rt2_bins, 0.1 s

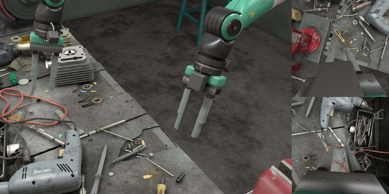R 339 -218 162, 32 8 -94, 84 -49 24, 35. L 211 184 180, 41 3 -91, 12 -99 1, 35. Base. Camera 714 539 721, -57 -56 -60, -70 71 1

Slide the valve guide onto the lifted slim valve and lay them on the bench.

0 125 114 132 136 125 99 142 127 128 128 129 128 130 144 128 128 128
